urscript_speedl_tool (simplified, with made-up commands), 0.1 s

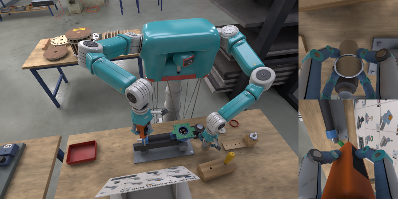R -55 577 376, -2 100 0, -71 -1 -70, 35, tips 0 -24 122, 24 0 122, 0 25 122, -24 0 122. L 294 866 454, 1 100 0, -61 1 -80, 43, tips 0 28 123, 27 0 123, 0 -28 123, -29 0 123. Base. Camera 962, -4 73 68, 100 5 0

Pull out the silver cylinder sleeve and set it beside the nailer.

right: speedl(in_tool([0.000, 0.000, 0.000, 0.00, 0.00, 0.00]), a=5)
right: rq_move(215)
right: set_thumb([0.000, 0.000, 0.000])
right: set_index([0.000, 0.000, 0.000])
right: set_middle([0.000, 0.000, 0.000])
right: set_ring([0.000, 0.000, 0.000])
left: speedl(in_tool([-0.010, -0.004, 0.088, 0.00, 0.00, 0.00]), a=5)
left: rq_move(198)
left: set_thumb([0.000, 0.000, 0.000])
left: set_index([0.000, 0.000, 0.000])
left: set_middle([0.000, 0.000, 0.000])
left: set_ring([0.000, 0.000, 0.000])
set_base([0.000, 0.000, 0.00])
